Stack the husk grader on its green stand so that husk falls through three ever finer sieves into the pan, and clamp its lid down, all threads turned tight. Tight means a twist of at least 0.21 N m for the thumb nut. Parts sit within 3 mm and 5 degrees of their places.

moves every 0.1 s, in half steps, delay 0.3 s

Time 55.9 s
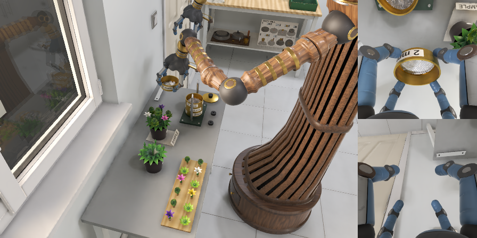C541 R509691675466593511415474453110t500435678i564500678m500566679r435500678e618642727 L494715579468595508547523415098t500559678i559500678m500441679r442500679e555660477

L602504505e516526500
L587530506e520532501
L565552504499500498500
L539556502
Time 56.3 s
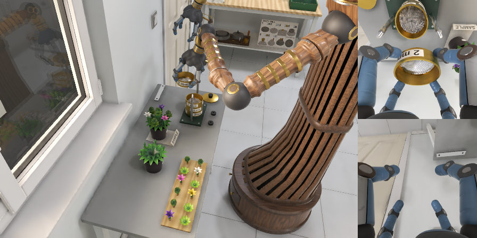C541 R509691675466593511415474453111t500435678i564500678m500566679r435500678e618641727 L516712580468595508547523415098t500559678i559500678m500441679r442500679e559665474

L517542498
L507522498500500498500
hold
L502498499
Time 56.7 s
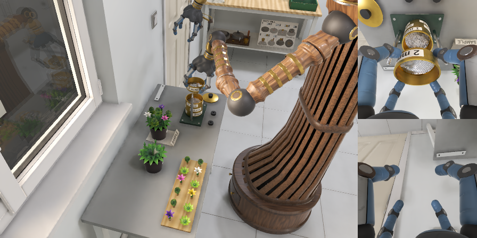C541 R509691675466593511415474453110t500435678i564500678m500566679r435500678e618641727 L525723581469595507547522415098t500559678i559500678m500441679r442500679e564671474

hold
L502502499
L500524498
L501548496
L503556497e512516501
